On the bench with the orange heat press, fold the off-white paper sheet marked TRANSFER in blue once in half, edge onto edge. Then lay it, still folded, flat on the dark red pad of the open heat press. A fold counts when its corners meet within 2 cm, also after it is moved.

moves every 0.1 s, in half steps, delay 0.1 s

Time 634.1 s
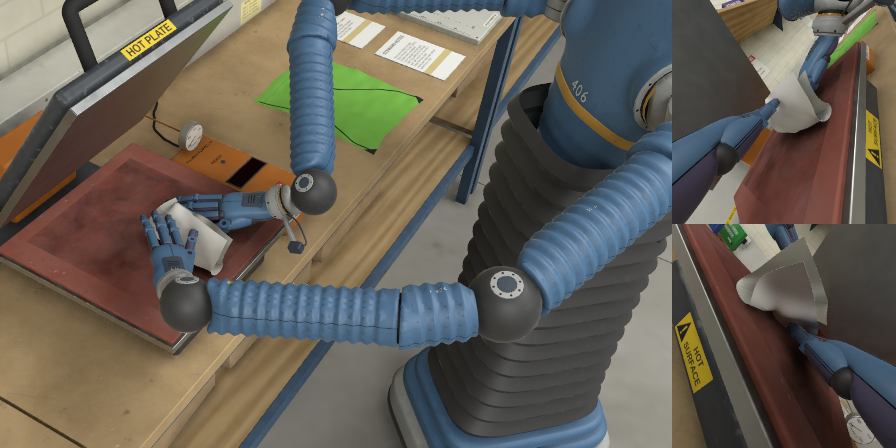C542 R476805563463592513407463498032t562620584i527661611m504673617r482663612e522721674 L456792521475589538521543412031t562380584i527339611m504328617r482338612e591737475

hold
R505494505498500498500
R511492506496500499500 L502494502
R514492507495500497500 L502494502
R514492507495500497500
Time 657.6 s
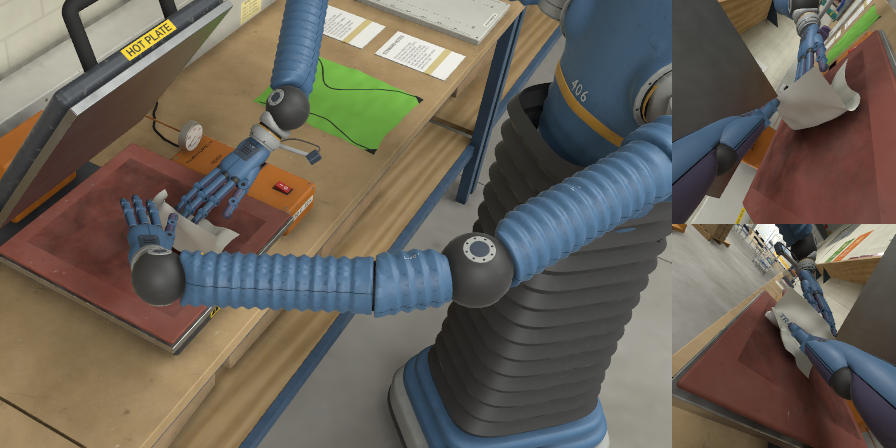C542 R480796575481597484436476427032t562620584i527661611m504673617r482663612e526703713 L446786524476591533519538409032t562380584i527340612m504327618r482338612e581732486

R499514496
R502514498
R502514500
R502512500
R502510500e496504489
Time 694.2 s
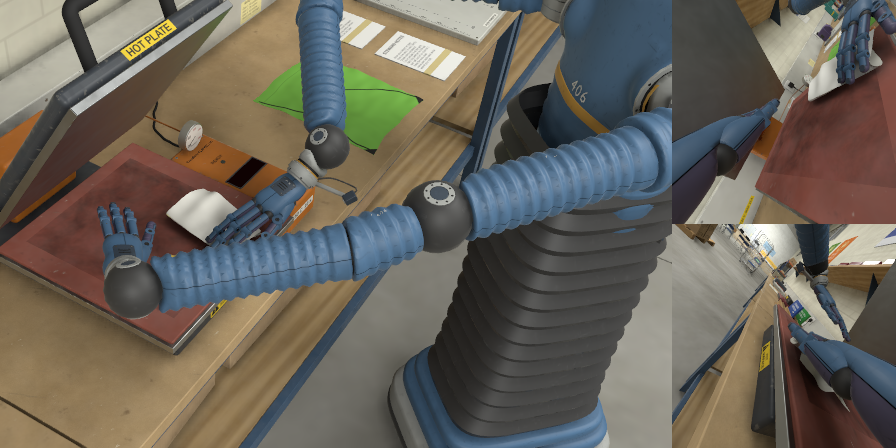C542 R497802560475595481432469434031t562620584i527660611m504671618r482662613e525722705 L438783514476591533518538409032t562380584i527340612m504327618r482338612e567727509

R502484502
R502484500
R502484500
R502484500
R502482502
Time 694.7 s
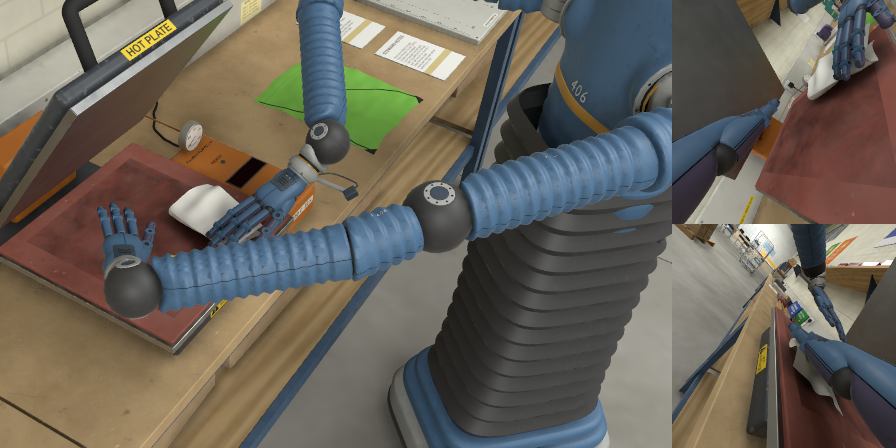C542 R497800560475595481432469434031t562620584i527660611m504672618r482662613e525721705 L438783514476591533518538409032t562380584i527340612m504327618r482338612e567727509

R502482502
R502484500
R502484500
R502482500
R502480502
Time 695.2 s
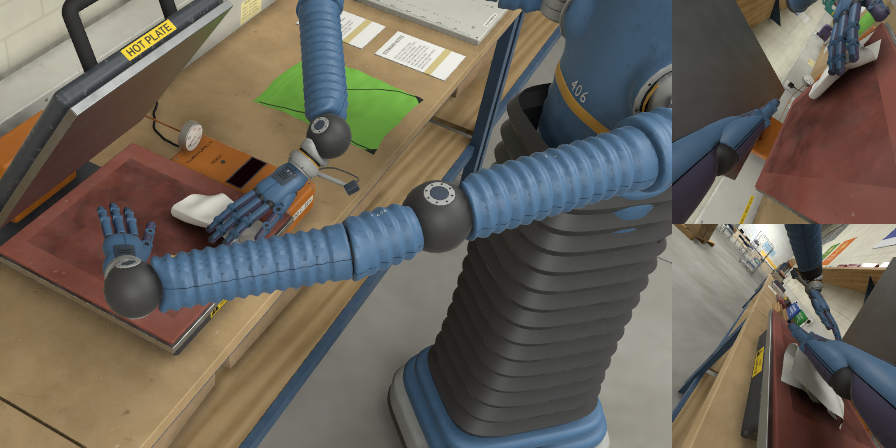C542 R497796560475595481432469434031t562620584i527660611m504672618r482662613e525719705 L438783514476591533518538409032t562380584i527340612m504327618r482338612e567727509

R502478502
R502476502
R502476502
R504476501
R504476501
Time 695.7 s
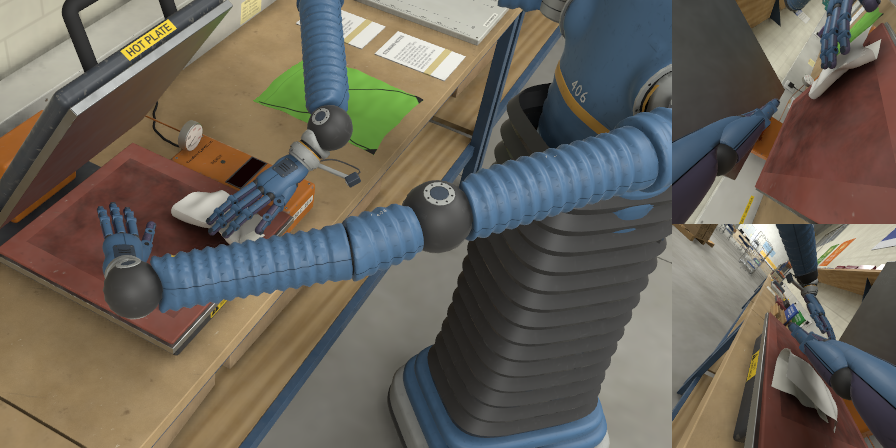C542 R497790561475595481432469434031t562620584i527660611m504672618r482662613e525715706 L438783514476591533518538409032t562380584i527340612m504327618r482338612e567727509

R502484502
R502492502
hold
hold
hold
R497496507501496504500 L523494501498498500500
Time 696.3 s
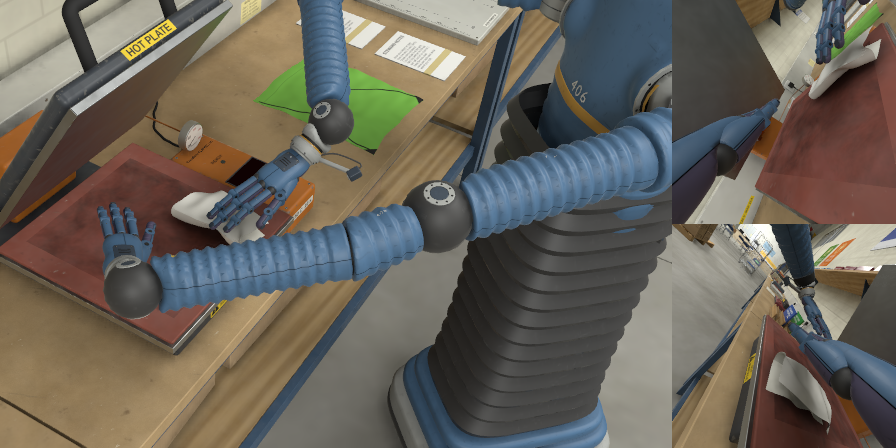C542 R497788561475595481432469434031t562620584i527660611m504672618r482662613e525714707 L438783514476591533518538409032t562380584i527340612m504327618r482338612e567727509

R495494513502492510500 L536492498498496498500
R493494514504490511500 L547490488498494498500
R493492514504490511500 L542488495498494500500
R488492521503488516500 L545490493498492498500
R484494530506482521500 L558490492497490496500
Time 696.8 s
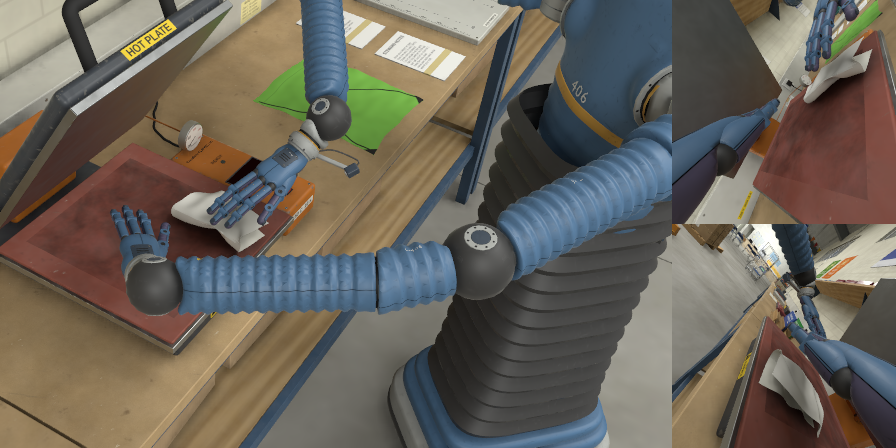C542 R494787565467592482441464427031t562620584i527660611m504672618r482662613e526712711 L447782513476593529524535409032t562380584i527340612m504327618r482338612e583725481

R481494535507478525500 L570486492495490497500
R482492532507478523500e512522538 L570486492495490497500
R484492530506480521500e519574551 L565488490495490497500e558498445
R481492535507480523500e529610559 L567488490495490497500e558494447
R478498539507478525500e535614562 L574492491495488497500
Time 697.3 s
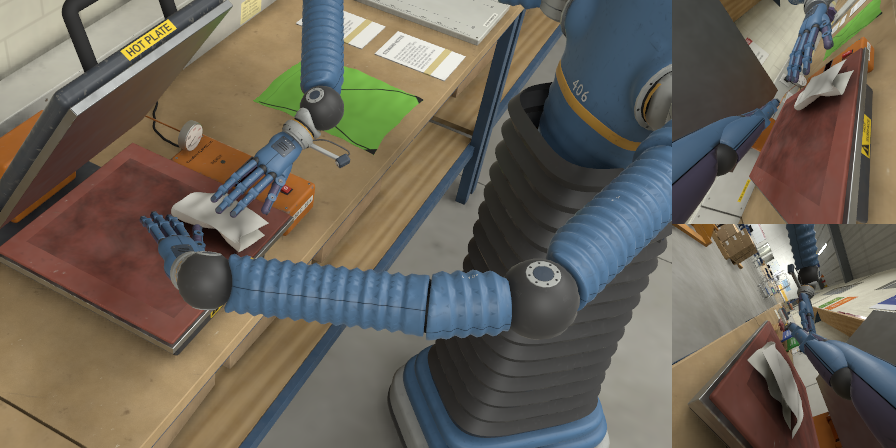C542 R489785572453586480463460416031t562620584i527660611m504672618r482662612e529717721 L463780509476594522533530410032t562380584i527340612m504327618r482338612e599722464

R474492540506476529500e536588556 L576486490495488497500
R476490542506476529500e533558548 L576486494495488497500
R476494542508476529500e529540543 L576490502493488495500
R476498540508476527500e524524538 L574494513493490495500
R482514530506482521500e522532526 L568496524495492497500
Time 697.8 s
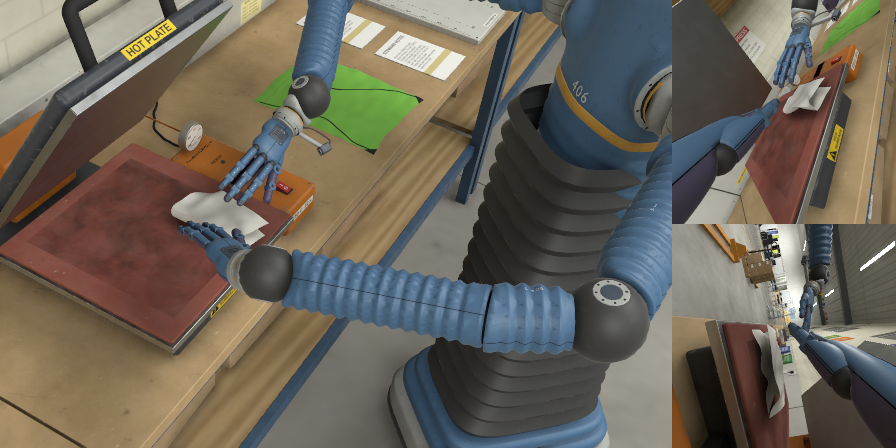C542 R481784583436572473496462408031t562620584i527660611m504672618r482662612e539738738 L485778508477596513545523414032t562380584i527340612m504327618r482338612e621712447

R490536519503488514500e521552512 L562504534497492496500
R495542507e516554501 L557502539497492496500
R497538505e513550495 L558504541495492497500
R500526502e511542492 L558502543495494497500
R504520499e509534492 L556502545497494496500
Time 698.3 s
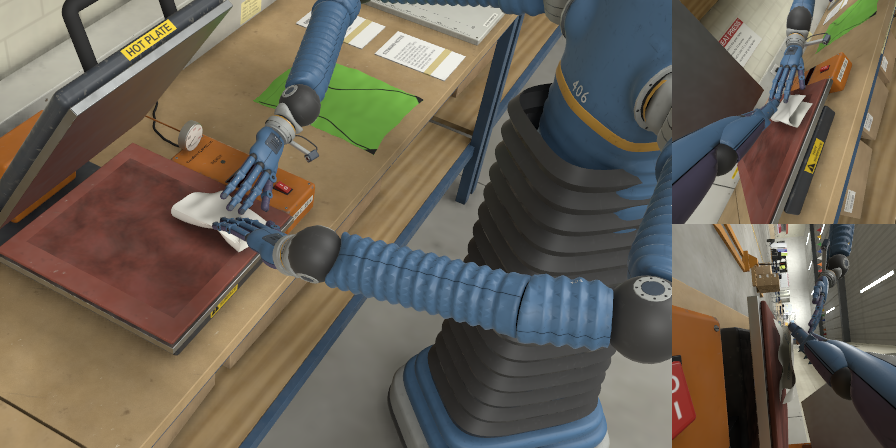C542 R479793585433569471503463407031t562620584i527660611m504672618r482662612e544750740 L500780517478597508552518416032t562380584i527340612m504327618r482338612e630704442

R504510499e504522491 L556502545497494496500
Re501510494 L556504545495494497500
R500500502 L556504543495492497500
R500498502 L556502543495492497500
L541500530497496496500
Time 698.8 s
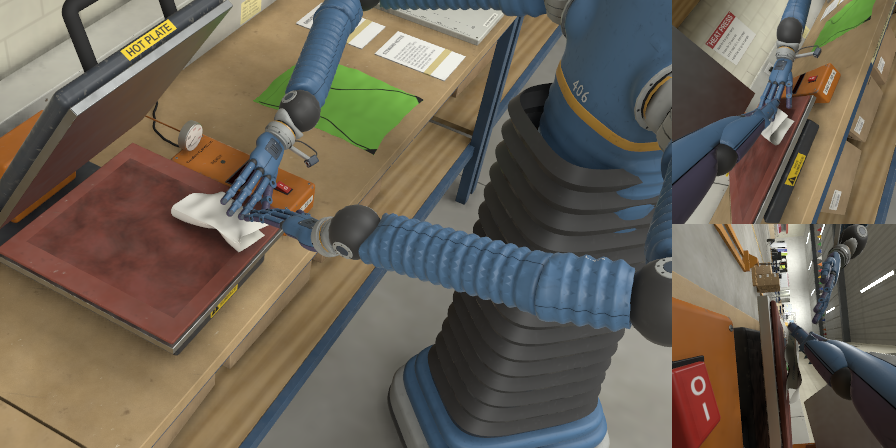C542 R479795585433569471503463407031t562620584i527660611m504672618r482662612e545752740 L515782528480598503558514420032t562380584i527340612m504327618r482338612e633693442

L519498514
hold
hold
hold
hold
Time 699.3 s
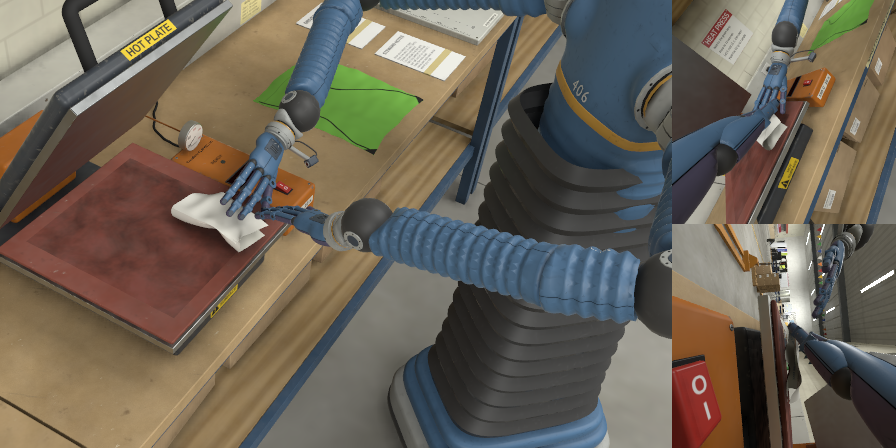C542 R479795585433569471503463407031t562620584i527660611m504672618r482662612e545752740 L517782530481598502558513420032t562380584i527340612m504327618r482338612e633692442

hold
R503494504
hold
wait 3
R496498493 L503500505500498500500
R492498483 L504504507
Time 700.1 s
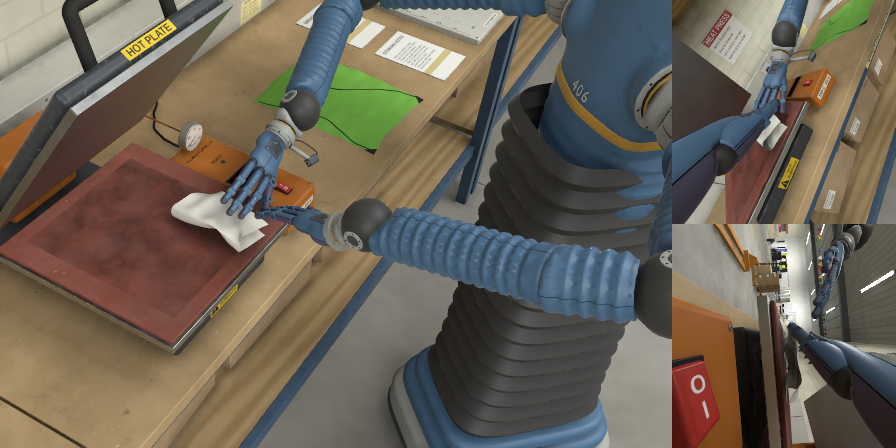C542 R479795585433569471503463407031t562620584i527660611m504672618r482662612e545752739 L517782530481598502558513420032t562380584i527340612m504327618r482338612e633692442

R492498479 L502506510
R492496481 L502506508
R492496481 L504506509500498500500
R490496484 L504504509
R487494488500500498500 L504504509
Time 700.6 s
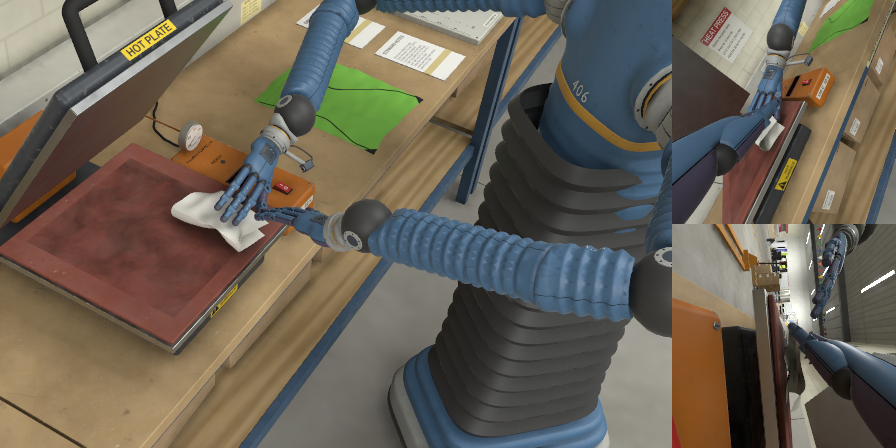C542 R476795579433569471503463407031t562620584i527660611m504672618r482662612e542752734 L518785532481598502560513421032t562380584i527340612m504327618r482338612e631692443

R487490495499500496500 L504506509500498500500
R484494501498500492500 L504506507
R485500507496502489500 L502504510
R486502511495502487500 L502506510498498500500
R488504513496502489500 L504506509
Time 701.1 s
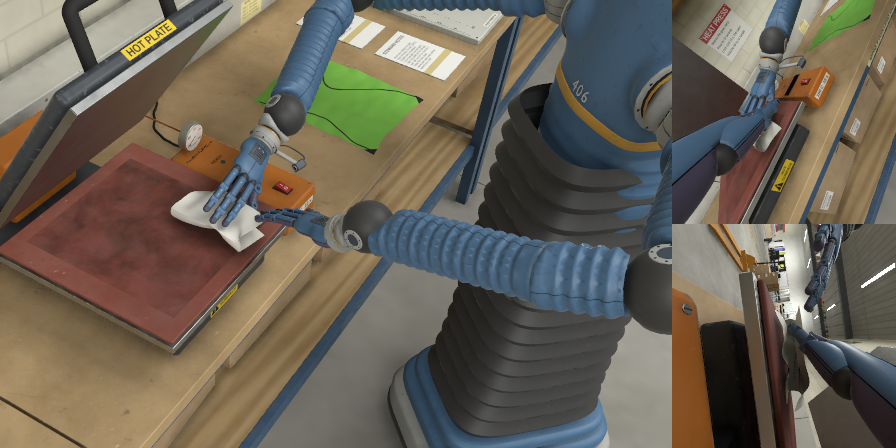C542 R472795579438572470499461408031t562620584i527660611m504672618r482662612e540748733 L518787533481598502560513421032t562380584i527340612m504327618r482338612e629691444

R494500509498502492500
hold
hold
hold
hold
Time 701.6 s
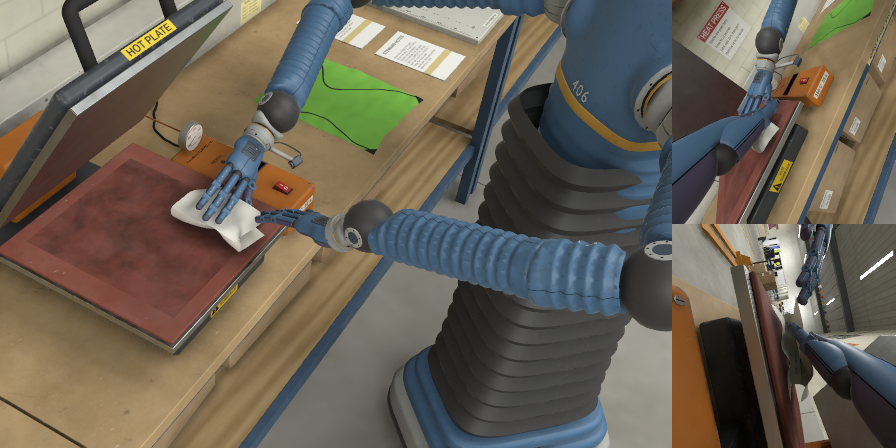C542 R471796580441575470497461408031t562620584i527660611m504672618r482662612e540747733 L518788534481598501561512422032t562380584i527340612m504327618r482338612e629691444

L499506504
L497516507
L497520507
R502498502500500498500 L497518505
R506498501496502491500 L497514505
R510500500494502481500 L497508505
